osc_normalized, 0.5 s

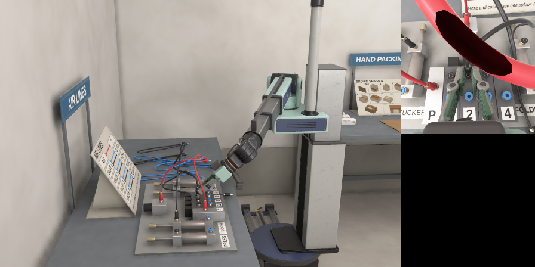R 548 717 920, 75 0 -66, 0 -100 0, 12. Base. Camera 632 2211 1591, -5 -96 -28, -100 6 -1

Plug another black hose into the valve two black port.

[-0.003, 0.003, -0.025, -0.001, -0.019, -0.001, 1.00, 0.000, 0.000, 0.000]
